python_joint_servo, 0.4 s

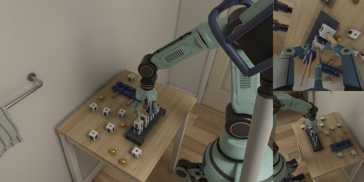R joints -7 -1 122 -1 47 16, 352 45 124, 1 1 -100, 99 -15 1, 43, tips 0 -29 146, 26 15 147, -26 15 147. Torso joints 152. Base. Camera 100 727 880, 30 -69 -66, -91 -42 3
arm.servo_j([-0.123, -0.012, 2.123, -0.026, 0.818, 0.287])
arm.gripper.move(0.043)
arm.move_thumb(0.000, -0.029, 0.146)
arm.move_index(0.026, 0.015, 0.147)
arm.move_middle(-0.026, 0.015, 0.147)
torso.move(0.152)
base.move(0.000, 0.000, 0.000)

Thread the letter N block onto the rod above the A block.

arm.servo_j([-0.139, -0.086, 2.017, -0.034, 1.004, 0.295])
arm.gripper.move(0.050)
arm.move_thumb(0.000, -0.033, 0.146)
arm.move_index(0.029, 0.016, 0.147)
arm.move_middle(-0.028, 0.016, 0.147)
